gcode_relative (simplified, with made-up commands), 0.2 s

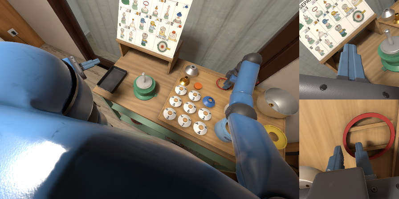R 700 -228 56, 0 0 -100, 100 -1 0, 24. L 323 411 324, 92 -33 -21, -39 -63 -67, 0. Base. Camera 86 28 723, 40 20 -90, 45 -89 0

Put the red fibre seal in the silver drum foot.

T1 G91 G1 X-6.5 Y2.1 Z-6.4
T2 G91 G1 X0.0 Y0.0 Z0.0 A0.0 B0.0 C0.0 S0.2
